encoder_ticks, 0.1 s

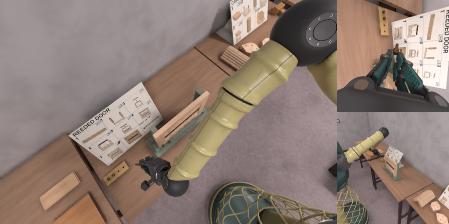R joints 113 17 42 110 51 53 63, 795 -24 223, 62 -5 -78, 58 -63 51, 12. Torso joints 770. Base. Camera 660 -18 952, 19 -34 -92, -90 -44 -3
3335,2240,2531,3297,2631,2655,2764,12,770,0,0,2048

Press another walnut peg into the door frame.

3324,2286,2571,3356,2594,2755,2967,0,770,0,0,2048
